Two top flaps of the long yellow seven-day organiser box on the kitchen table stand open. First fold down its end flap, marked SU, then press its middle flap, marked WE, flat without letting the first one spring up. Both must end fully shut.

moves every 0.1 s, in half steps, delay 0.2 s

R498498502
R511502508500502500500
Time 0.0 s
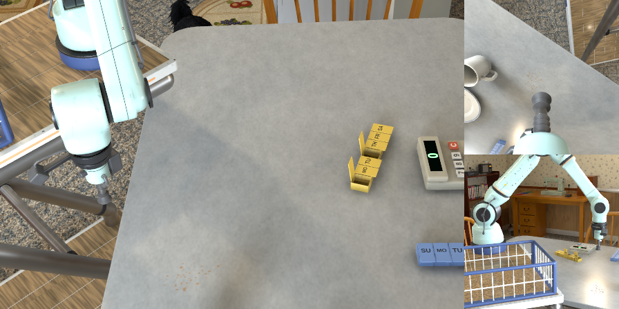C542 R431705459500600500433500575040e429589525

R530510523500506500500
R553518538500508500500
R570524547500510500500
R579526551500512500500
R579526553500512500500
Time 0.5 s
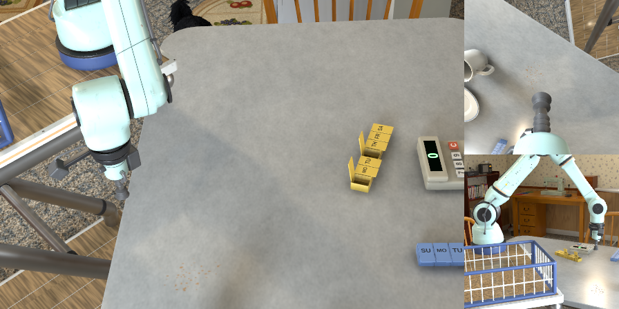C542 R440708464500600500437500578040e434589527

R578526555500512500500
R579528553500512498500
R579528553500512498500
R579526553500512500500
R581526554500512500500
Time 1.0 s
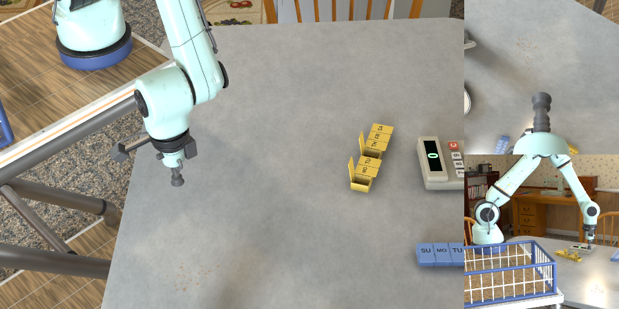C542 R464717480500600500447500585040e452592535

R581528554500512500500
R579526551500512500500
R579526553500512498500
R579526553500512498500
R579528553500512500500
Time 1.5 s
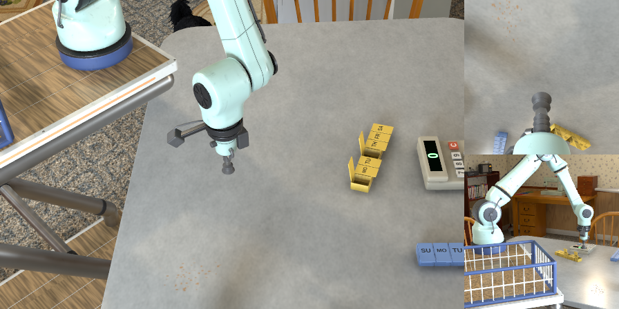C542 R487725495500600500458500591040e468597543

R579526553500512500500
R579526553500512500500
R579526553500512500500
R581526554500512498500
R579526551498512498500
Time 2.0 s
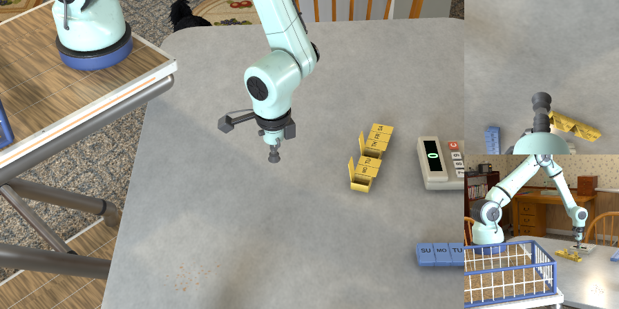C542 R507732508499600500467500595040e480604552

R577526551498512500500e549542551
R570524547500512500500e542540546
R555518538500508498500e528532530
R532508523500504498500
R511502508
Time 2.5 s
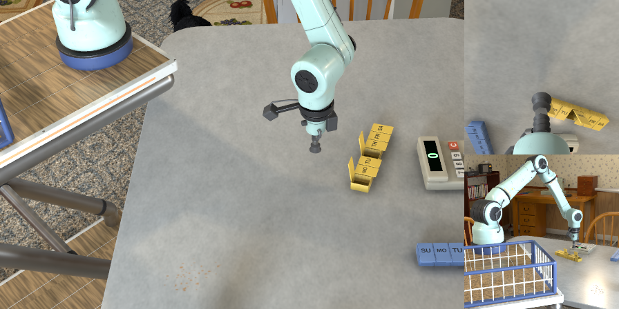C542 R530740522500600500479500598040e494616566

hold
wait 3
R496496499
R494494499
hold
hold
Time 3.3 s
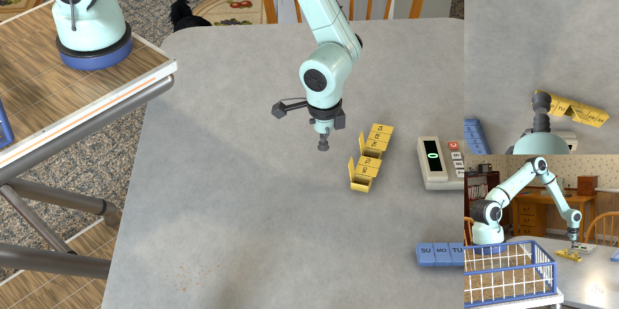C542 R531740523500600500479500598040e494616567

hold
R522532511
R547564520
R546570516
R534552503
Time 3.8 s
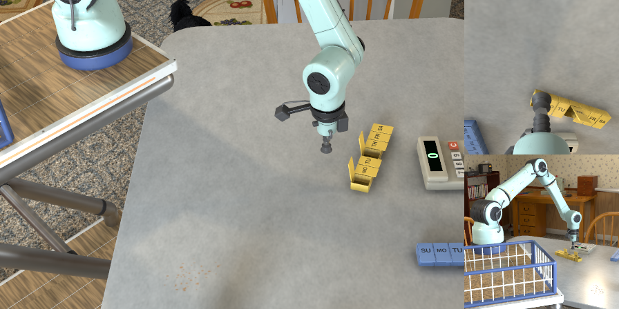C542 R536747525500600500479500598040e498623567

R530524494
R531498488
R536490485
R538498484
R536512483
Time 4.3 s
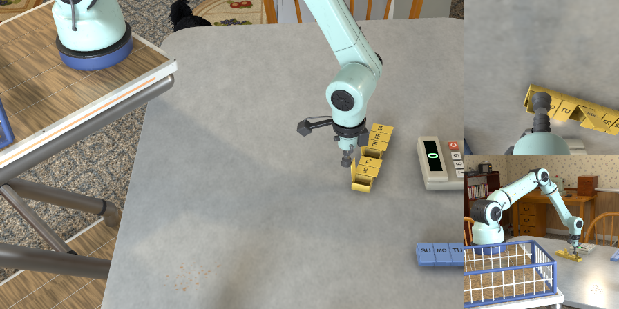C542 R546754524500600500479500598040e502633566

R534524485
R525536489
R516542493
R507538495
R500532498
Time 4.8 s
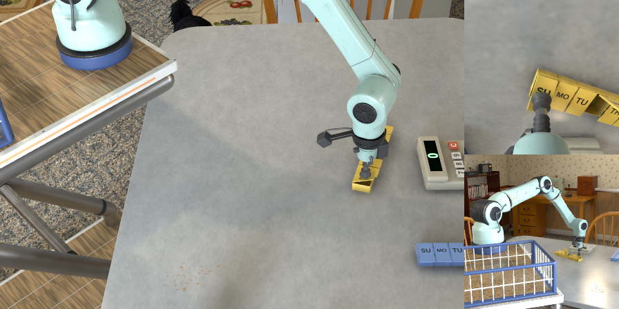C542 R554761520500600500479500598040e504643564

R498528500
R498526502
R495524503
R495520503
R495500503
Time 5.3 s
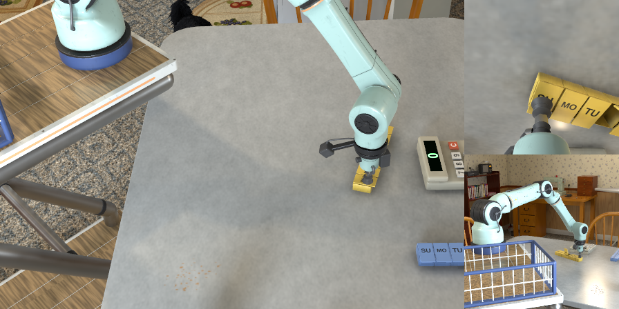C542 R555766520501600499479501598040e505650563

R493478505
R481458514
R465448529
R458454553
R458468571
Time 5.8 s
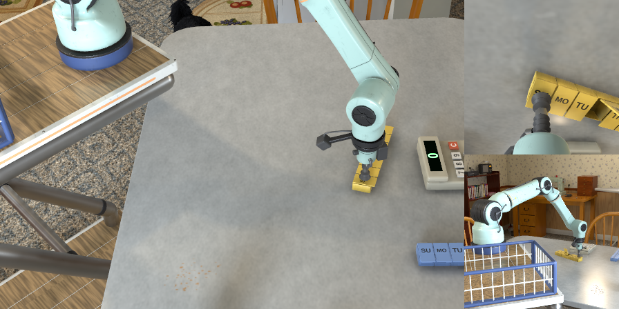C542 R552758523500600500479500598040e504640565

R472482582
R489494583
R503500572
R510500551
R506498528
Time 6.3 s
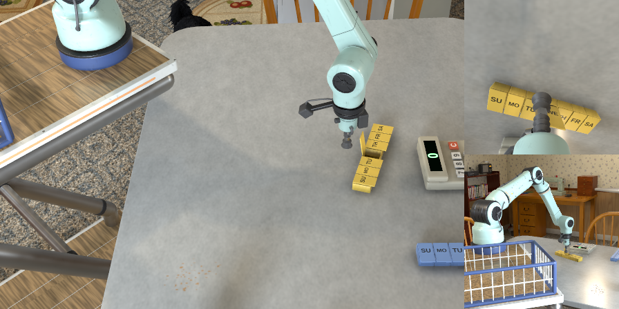C542 R546755542500600500479500598040e503630577

hold
hold
R498498500
hold
hold
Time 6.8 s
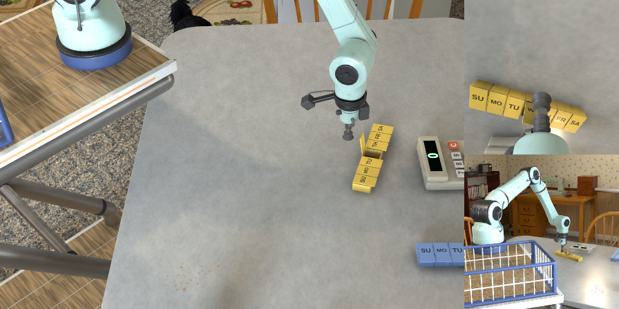C542 R548755547500600500479500598040e504631582

R520492490e504512503
R541486480
R545490481
R541500482
R538512485
R532524486
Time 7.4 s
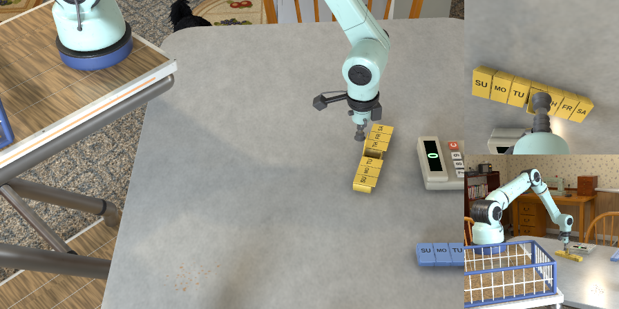C542 R556754544500600500479500598040e505636580

R524534491
R515540495
R505538497
R500534498
R498528500
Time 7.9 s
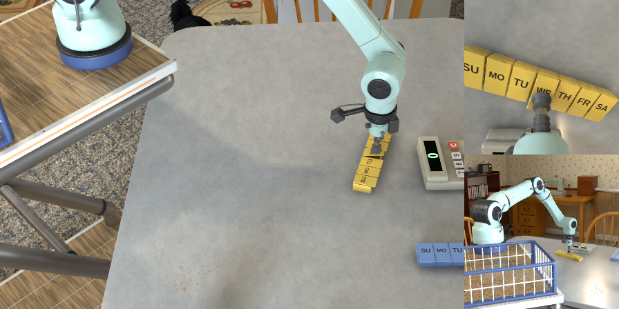C542 R564763541500600500479500598040e508648578

R498526502
R496524501
R496520501
R496502501
R496476501
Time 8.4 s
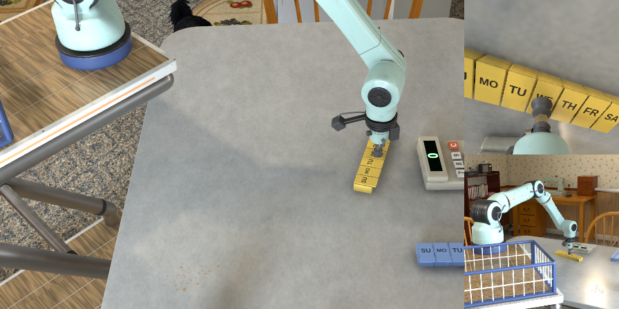C542 R564765541501600500479501598040e508650577

R496444501
R496420501
R496408501
R498408500
R498422500
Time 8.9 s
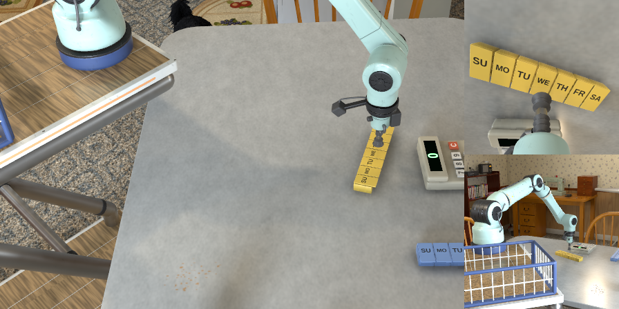C542 R564750541500600500479500598040e506638579

R498444502
R498470502
R498488500
hold
hold
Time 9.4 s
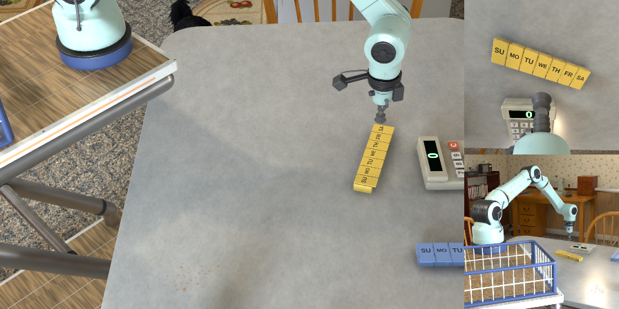C542 R564738541500600500479500598040e503629580

hold
hold
hold
R498498502
hold
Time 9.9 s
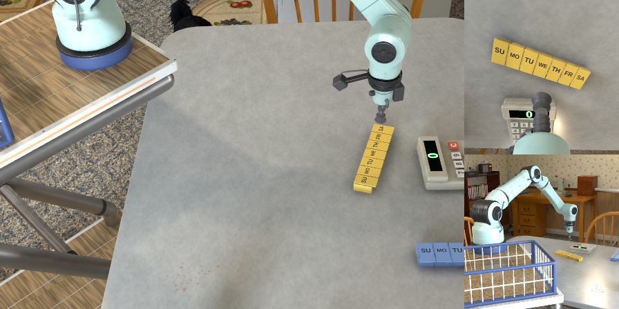C542 R564738541500600500479500598040e503629580

hold
hold
hold
hold
hold
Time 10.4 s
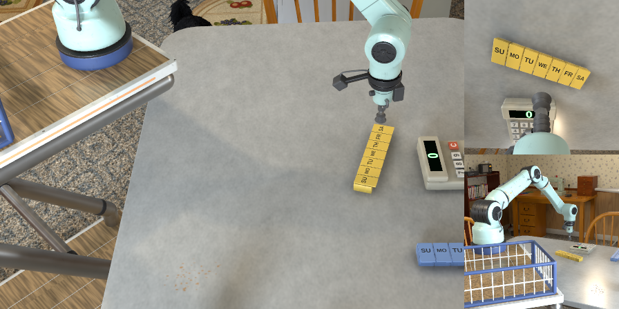C542 R564738541500600500479500598040e503629580

done
